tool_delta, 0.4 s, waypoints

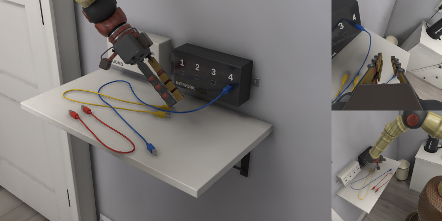R 10 470 923, 62 69 -37, -21 -31 -93, 28. Camera 582, 0 48 88, 100 0 0

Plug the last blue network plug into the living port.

R478522499503471543500
